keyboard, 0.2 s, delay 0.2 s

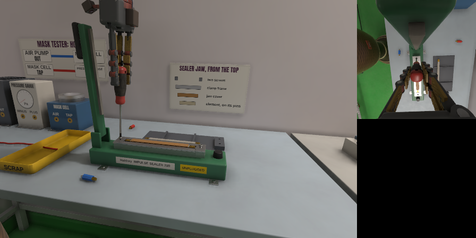R -159 44 529, -6 100 2, 18 -1 98, 31. Base. Camera 296, 1 29 96, 100 -3 0

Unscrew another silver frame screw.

> d1 s3 i1 q24 x31
